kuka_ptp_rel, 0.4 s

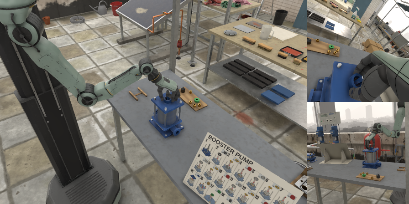R joints -60 20 100 -5 -83 8, 386 531 224, 0 0 -100, 63 78 0, 38, tips 20 26 149, 31 83 150, 8 84 150, -14 51 68. Torso joints 822. Base. Camera 1076 -192 1049, -57 50 -65, 66 75 0

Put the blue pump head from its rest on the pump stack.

PTP_REL {A1 -0.06, A2 -0.58, A3 -1.29, A4 -0.06, A5 1.84, A6 0.23}
GRIP(23.3)
